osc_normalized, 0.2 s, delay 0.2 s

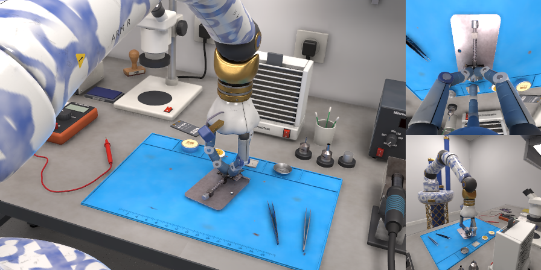R 585 316 35, 4 0 -100, 14 99 1, 20, tips 0 -8 147, 8 5 147, -32 19 147. Camera 75 -272 543, 52 69 -50, 81 -58 5

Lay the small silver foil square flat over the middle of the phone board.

[-0.001, 0.004, -0.003, 0.014, 0.016, 0.000, 0.76, 0.000, -0.006, 0.004, 0.007, 0.006, 0.003, 0.000, 0.000, 0.000]
